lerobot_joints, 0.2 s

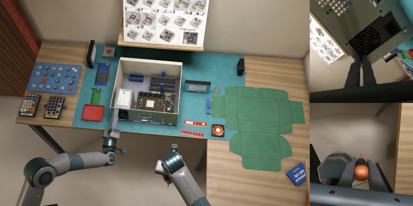R joints 148 56 -122 100 -58 103 -131, 497 -403 1066, 0 1 -100, -19 -98 -1, 29. L joints 123 -12 -141 88 -149 70 -161, 835 -92 1004, 100 -1 0, 0 49 -87, 8. Torso joints 503. Base. Camera 200 -381 2401, 45 6 -89, 10 -99 -1
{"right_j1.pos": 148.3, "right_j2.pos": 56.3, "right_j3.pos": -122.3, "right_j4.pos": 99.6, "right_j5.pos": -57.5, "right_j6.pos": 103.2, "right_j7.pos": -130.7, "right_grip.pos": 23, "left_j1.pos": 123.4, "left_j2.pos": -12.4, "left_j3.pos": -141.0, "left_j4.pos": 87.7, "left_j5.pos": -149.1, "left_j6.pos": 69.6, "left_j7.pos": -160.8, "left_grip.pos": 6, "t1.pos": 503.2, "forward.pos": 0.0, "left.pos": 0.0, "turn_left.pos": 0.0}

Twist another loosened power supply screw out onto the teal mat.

{"right_j1.pos": 148.4, "right_j2.pos": 56.2, "right_j3.pos": -122.2, "right_j4.pos": 99.6, "right_j5.pos": -57.5, "right_j6.pos": 103.3, "right_j7.pos": -130.6, "right_grip.pos": 16, "left_j1.pos": 119.7, "left_j2.pos": -8.1, "left_j3.pos": -133.9, "left_j4.pos": 87.8, "left_j5.pos": -152.9, "left_j6.pos": 73.2, "left_j7.pos": -144.4, "left_grip.pos": 0, "t1.pos": 503.3, "forward.pos": 0.0, "left.pos": 0.1, "turn_left.pos": 0.0}
